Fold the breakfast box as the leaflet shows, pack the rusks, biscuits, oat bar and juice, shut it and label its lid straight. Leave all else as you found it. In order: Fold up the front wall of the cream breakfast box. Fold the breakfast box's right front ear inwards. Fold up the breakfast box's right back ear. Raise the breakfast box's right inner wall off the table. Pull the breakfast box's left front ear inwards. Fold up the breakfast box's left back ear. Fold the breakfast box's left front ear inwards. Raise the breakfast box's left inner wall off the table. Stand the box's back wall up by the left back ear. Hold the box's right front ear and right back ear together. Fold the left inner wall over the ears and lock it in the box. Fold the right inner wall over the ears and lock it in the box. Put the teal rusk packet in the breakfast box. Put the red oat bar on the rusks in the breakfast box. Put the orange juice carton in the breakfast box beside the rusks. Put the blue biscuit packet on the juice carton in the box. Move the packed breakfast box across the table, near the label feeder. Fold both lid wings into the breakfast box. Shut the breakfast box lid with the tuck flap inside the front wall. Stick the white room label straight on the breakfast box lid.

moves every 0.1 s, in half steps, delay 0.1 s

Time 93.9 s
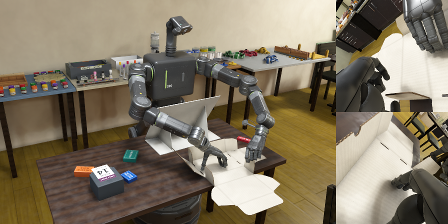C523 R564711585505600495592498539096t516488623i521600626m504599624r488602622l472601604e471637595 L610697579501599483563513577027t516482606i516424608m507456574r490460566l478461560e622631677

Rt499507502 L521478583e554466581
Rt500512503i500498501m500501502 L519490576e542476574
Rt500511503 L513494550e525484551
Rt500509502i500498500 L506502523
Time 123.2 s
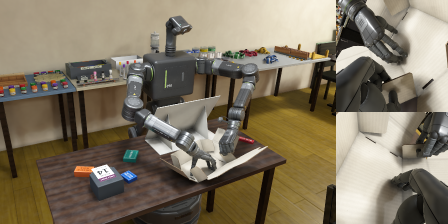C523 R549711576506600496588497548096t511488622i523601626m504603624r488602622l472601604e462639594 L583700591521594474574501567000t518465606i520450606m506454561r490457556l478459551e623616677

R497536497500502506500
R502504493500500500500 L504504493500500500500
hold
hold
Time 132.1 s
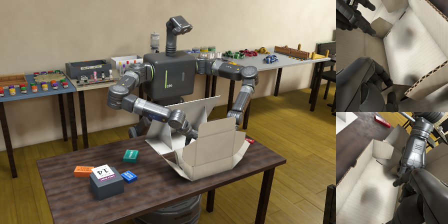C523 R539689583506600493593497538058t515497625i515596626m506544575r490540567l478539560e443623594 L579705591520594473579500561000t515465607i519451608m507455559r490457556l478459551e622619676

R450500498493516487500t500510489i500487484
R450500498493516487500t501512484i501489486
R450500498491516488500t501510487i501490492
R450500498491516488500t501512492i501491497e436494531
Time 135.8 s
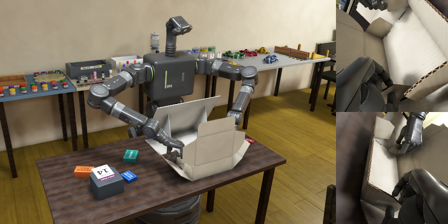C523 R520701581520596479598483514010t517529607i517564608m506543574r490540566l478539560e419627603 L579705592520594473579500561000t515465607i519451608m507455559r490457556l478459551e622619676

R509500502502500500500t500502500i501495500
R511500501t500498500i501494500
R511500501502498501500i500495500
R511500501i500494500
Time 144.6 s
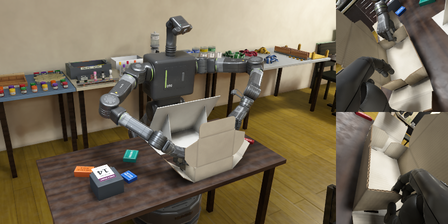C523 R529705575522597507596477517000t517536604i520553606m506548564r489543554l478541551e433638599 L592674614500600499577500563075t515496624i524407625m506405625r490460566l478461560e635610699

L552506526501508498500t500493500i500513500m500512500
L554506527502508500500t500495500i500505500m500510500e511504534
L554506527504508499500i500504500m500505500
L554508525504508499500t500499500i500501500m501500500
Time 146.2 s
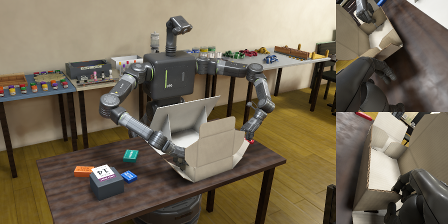C523 R529705575522597507596478516000t517536604i520553607m506548564r489543554l478541551e433638599 L614696627500600500584500554046t515484624i524423625m506422625r490460566l479461560e638623709

hold
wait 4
L482502484496500507500
L462504473491500515500
L446506464488502519500e494522485
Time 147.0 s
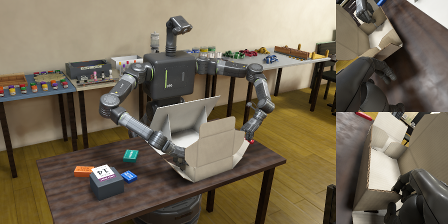C523 R529705575522597507596478516000t517536604i520553607m506548564r489543554l478541551e433638599 L613696627499600498584502554046t515484624i524423625m506422625r490460566l479461560e638623709

L443504463486500520500
L443500463488500519500
L443494463490500517500
L445484462493500512500
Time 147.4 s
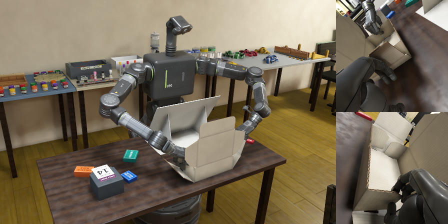C523 R529705575522597507596478516000t517536604i520553607m506548564r489543554l478541551e433638599 L602697620486598490583517553046t515484624i524423625m506422625r490460566l479461560e637628706

L446480464496500507500e494498475
L448480466e493490471
L450484467e492486469
L460490473
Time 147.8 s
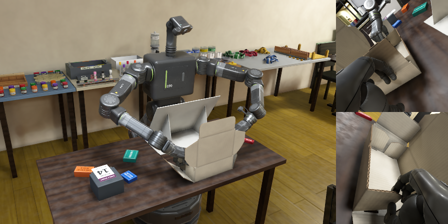C523 R529705575522597507596478516000t517536604i520553607m506548564r489543554l478541550e433638599 L591693614480597487582524552046t515484624i524423625m506423625r490460566l479461560e635629701

L469498477m500499501
L474504480m500497501
L476506479501500498500m500496501
L474510480505500495500
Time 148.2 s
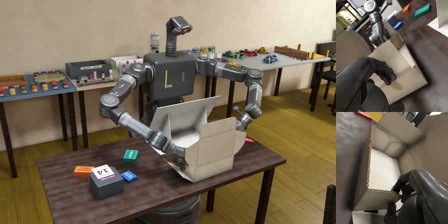C523 R529705575522597507596478517000t518536604i520553607m506548564r489543554l478541550e433638599 L584692610480597486582524552044t515484624i524423625m506426625r490460566l479461560e634628697

R493542504507498504500 L469516477508500490500i500496500m500493501
L463522476511500487500i501494501m500491501
L459530475512502482500i501492501m500489502
L459544477515502480500i501489502m500488503e465474437
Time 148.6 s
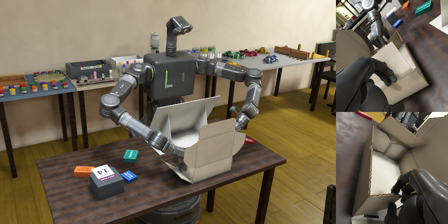C523 R529706575522597506596478517000t516536605i520554608m506548565r489543556l478541551e433639599 L580692607484598489582519553040t515484624i523429624m506429624r490460566l479461560e631626691

L467558484517502477500i501487502m500487504
L487566497517502477500i501486502m500486505
Rt506507497i500489495 L507574513518502481500i502484502m500486505
Ri500491497m500499499 L522562521515502486500i502487501m501485505
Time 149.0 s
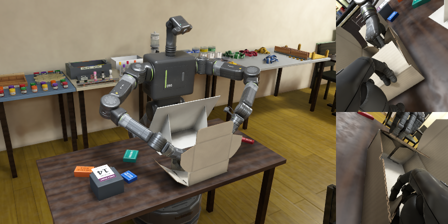C523 R527708575520598509596479517000t510537603i521552605m506547565r489543556l478541551e433640599 L575694603495600494584508554042t515484624i523426625m506427623r490460566l479461560e626621682

L527556526515502488500i501495500m501487504
L517524510i499505500
Rt509507497i500494499m500499499r500500499 Li499508499m501496500
L501500504503500495500m500501499
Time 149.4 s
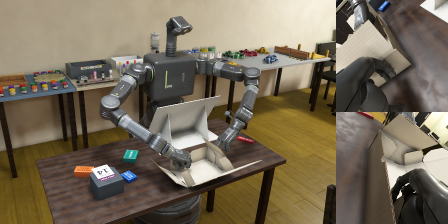C523 R528709575520597510596478516000t509537604i521548604m506546564r489543556l478541551e433640599 L579702606500600500584500554055t515484624i525415626m507413628r490460566l479461560e627622682

Rt510508497 Lm500503499
R499514504 Li500501500m500505499
R499514504500500500500 Lm500505499
Lm500505498
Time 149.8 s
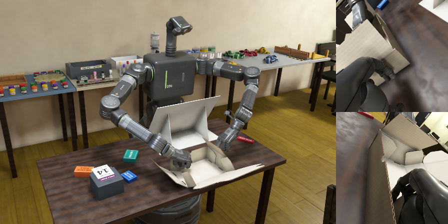C523 R528709575520598510596479516000t508538604i521547604m506545563r489543556l478541551e433640599 L580702606502600501584498554050t515484624i524422625m507416627r490460566l479461560e626621682

Lm500504498
L501500504m500503499
L501500506m500502500
hold
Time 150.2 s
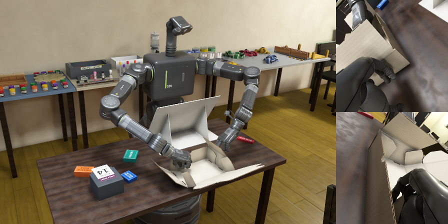C523 R528709575520597510596478516000t508538604i521547605m506545563r489543556l478541551e433640599 L580702607502600501584498554047t515484624i524422625m507422625r490460566l479461560e627621682

hold
hold
R502514508 L507490502
R502514510 L512478505
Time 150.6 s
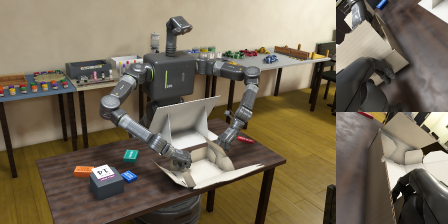C523 R528709575520597510596479516000t508538604i521547605m506545563r489543556l478541551e433640599 L580702607502600501584498554046t515484624i524422625m506423625r490460566l479461560e627621682

R505514513 L521466509499498502500
R509514518500502500500 L524462513e514476523
R514514523 L529462517
R513514526 L529462517499500502500m499499500
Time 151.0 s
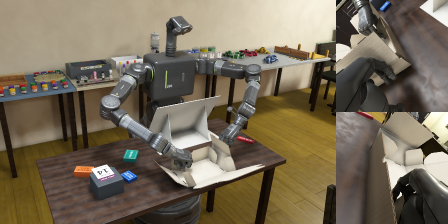C523 R529709577520597510596478515000t508538604i521547605m506545563r489543556l478541551e433640599 L584695609501600500584499554046t515484624i524422625m507423625r490460566l479461560e629618686

R516514529500502500500e507498496 L528460520
R516514531 L530458521m500499500
R518514530500504500500 L530454521500502500500
R516514529 L528452522500504500500
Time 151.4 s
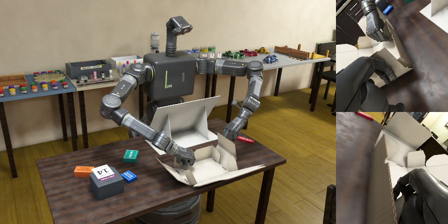C523 R533709581521597509597478514000t508538604i521547604m506545563r489543556l478541551e434638599 L590688613500600499584500554047t515484624i524422625m506422625r490460566l479461560e632615692

R516514529 L523450519
R513514528500502502500 L521450517e508478525
R513514526 L515452511e504476516
R510514522500502500500 L511454501500498500500e500472508
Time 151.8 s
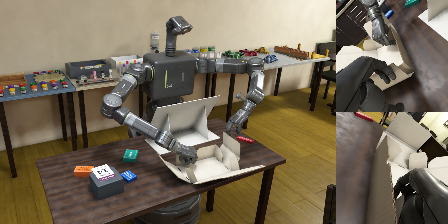C523 R536709585520598509597479512000t508538604i521547605m506545563r489543556l478541551e436637598 L594678616500600499585501553047t515484624i524422625m506422625r490460566l479461560e635611698

R506514517500502500500 L501458487500494500500e495476495
R503514512 L495464479500490500500
L489472474500488500500
L490480476500488500500
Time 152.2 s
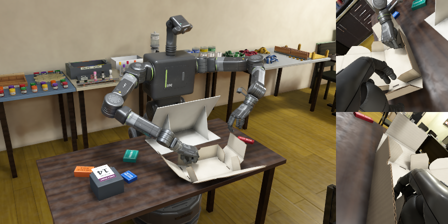C523 R538709587521597509597479511000t508538604i521547605m506545563r489543556l478541551e437636598 L594670613500600499582501557047t515484624i524422625m506422625r490460566l479461560e634606698

L492486484
hold
hold
hold
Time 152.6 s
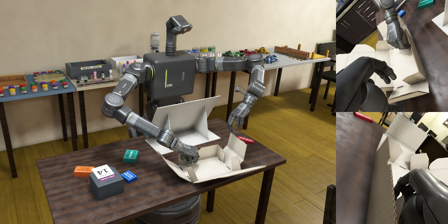C523 R538709587521597509597479511000t508538604i521547605m506545563r489543556l478541551e437636598 L593668611500600499580501560047t515484624i524422625m506422625r490460566l479461560e633605696

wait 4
Lt500501500i500499500m500501500
Lt499507501i498492501m499510497
Lt499517501i495483501m499526480
Lt500523499i493477499m500531461
Lt501521498i494483498m500521457
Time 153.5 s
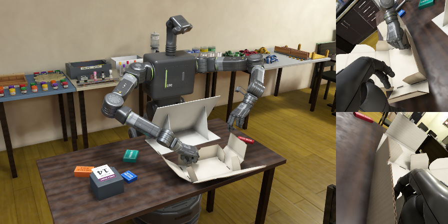C523 R538709587521597509597479511000t508538604i521547605m506545563r489543556l478541551e437636598 L593668611500600499580501560055t514496626i520409627m505443612r490460566l479461560e633605696

Li496490498m501508475
Lt500505499m501503491
Lm500500495
hold
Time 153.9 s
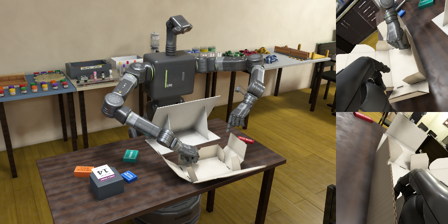C523 R538709587521597509597479511000t508538604i521547605m506545563r489543556l478541551e437636598 L593668611500600499580501560071t515512623i515396624m506457578r490460566l479461560e633605696

L499498494500500498500t500495501i500505501m500499497
L496500483495504495500t500490501i500511501
L490504469490506492500t500488501i500512501
L488508460487510489500t500489499i500508499
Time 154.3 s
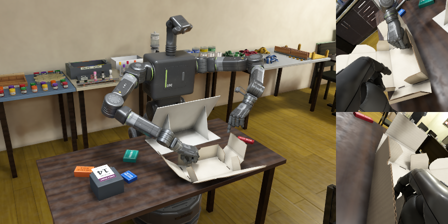C523 R538709587521597509597479511000t508538604i521547605m506545563r489543556l478541551e437636598 L593668608502600497581500559059t515505624i515405626m506456574r490460566l479461560e632604695

L486508454484510486500t500489493i500509490
L488508452484512486500t500488485i500511484
L487508450482512486500t501489484i501510484
L487508450482512486500t500496491i500502492
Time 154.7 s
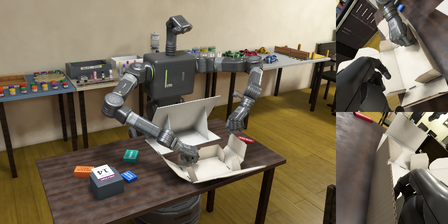C523 R538709587521597509597479511000t508538604i521547605m506545563r489543556l478541551e437636598 L591670599510599487585499553035t516488614i516420613m506456574r490460566l479461560e630605689

L488510452482510486500t500497496i500501498e479500464
L488510452482510486500t500494499i500504500m500500499r500500499l500500499
L488516452482510486500t500498499i500502499m500500501r500501500l501500500
L490528453484510486500t500497500i501503499m500500499r500500499l500500499
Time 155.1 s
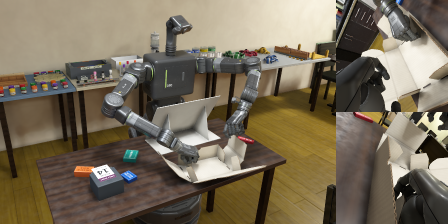C523 R538709587521597509597478511000t508538604i521547605m506545563r489543556l478541551e437636598 L588672588518595474588496547027t516482608i516424609m506456574r490460566l479461559e625606682

L496542460487508489500t500501499i500499499m500500501r500500501l500500501
L501554471492506492500
L506560484
R498514507 L508562492498502499500e490536486
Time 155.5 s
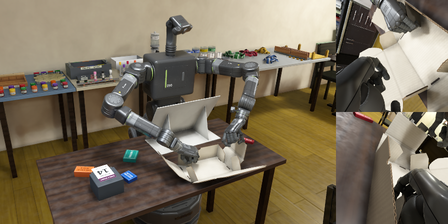C523 R538709587521597509597478511000t508538604i521547605m506545563r489543556l478541551e437636598 L588681580523591466590493543027t516482607i516424607m506456575r490460567l479461560e622612676

L509556494r500500499e491534488
L506548492
L503540489
L502532485
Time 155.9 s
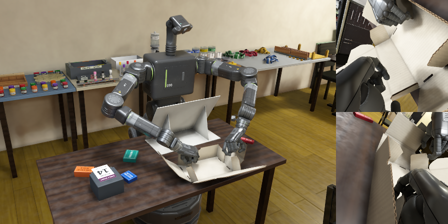C523 R538709587521597509597479511000t508538604i521547605m506545563r489543556l478541551e437636598 L589692579523591466590493542028t516483607i516423607m506456575r490460566l479461560e620619674

L502526483
L501522481
L500516485
L500508494
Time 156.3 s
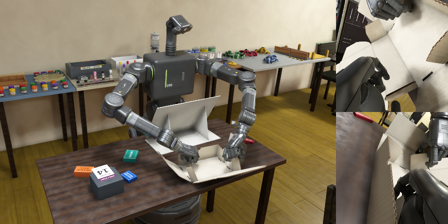C523 R538709587521597509597478511000t508538604i521547604m506545563r489543556l478541551e437636598 L589698575523591466590493542028t516483607i516423607m506456575r490460566l479461560e617625671

hold
hold
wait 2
Lt501495500i501505500
hold
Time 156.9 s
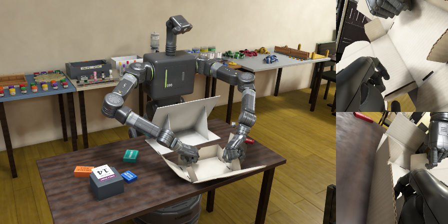C523 R538709587521597509597478511000t508538604i521547605m506545563r489543556l478541551e437636598 L589698574523591465590493542027t516482607i516424607m506456575r490460566l479461560e616626670

Li501505500
Lt500498500i500505500
Li500505500
Lt500501500i501505500
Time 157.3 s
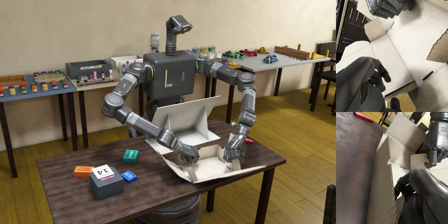C523 R538709587521597509597478511000t508538604i521547605m506545563r489543556l478541551e437636598 L589698574523591465590493542019t517477607i517431608m506456575r490460566l479461560e616626670

Lt500504500i501505500
Li500505500
Li500505500
Li500505500
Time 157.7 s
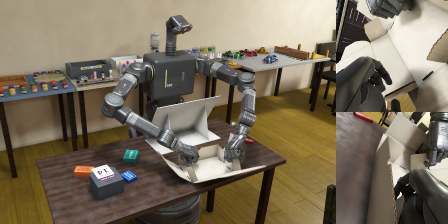C523 R538709587521597509597478511000t508538604i521547605m506545563r489543556l478541551e437636598 L589698574523591465590493542019t517481607i518437608m506456575r490460566l479461560e616626670

Li501505500
Li501505500
Li501505500
Li500505500
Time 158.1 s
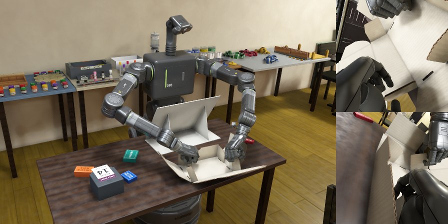C523 R538709587521597509597478511000t508538604i521547604m506545563r489543556l478541551e437636598 L589698574523591465590493542016t517481607i519443608m506456575r490460566l479461560e616626670

Li500505500
Lt500498499i500501499m500500499l500500499
Lt500490498i501507496m500500498r500500498l500500498
Lt500495500i500502500m500500499r500500501l501500500
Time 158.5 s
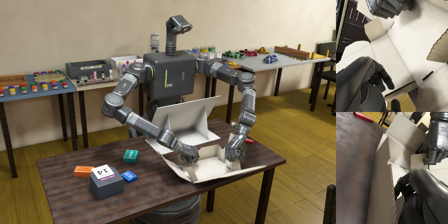C523 R538709587521597509597478511000t508538604i521547605m506545563r489543556l478541551e437636598 L589698574523591465590493542013t517480606i519447607m506456574r490460566l478461560e616626670

Lt501496500m500500501r500500501
Lt501497501l500500501
Lt501496500
Lt500495500
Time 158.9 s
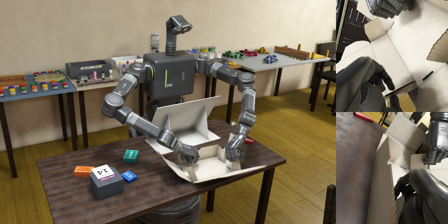C523 R538709587521597509597478511000t508538604i521547604m506545563r489543556l478541551e437636598 L589698574523591465590493542005t518473606i519449608m506457574r490460566l479461560e616626670

Lt500495500
Lt500495500
L500500500t500495500
Lt500495500
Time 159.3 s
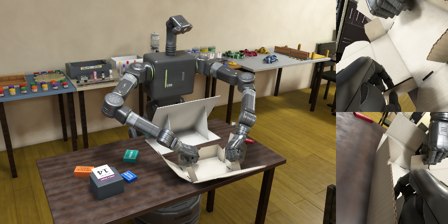C523 R538709587521597509597478511000t508538604i521547605m506545563r489543556l478541551e437636598 L589698574523591465590493542000t518466606i519449608m506457574r490460566l478461560e616626670

Lt500499500
Lt501492495i502508495m500500498r500500498l501500498
Lt502485490i504515489m500500497r500500497l501500497
L498500500t502480487i504518486m500500497r500500497
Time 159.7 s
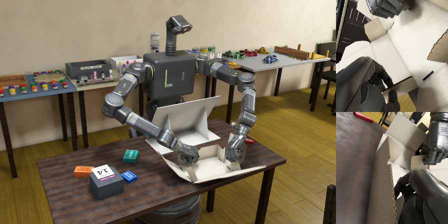C523 R538709587521597509597478511000t508538604i521547604m506545563r489543556l478541551e437636598 L589698574523591465590493542000t518464606i519449608m506456573r490460565l479461559e615626670

Lm500500497r500500497l501500497
Lt502480488i504518486m500500497r500500497
Lm500500497r500500497l500500498
L500500500t502480487m500500497r500500497l500500498
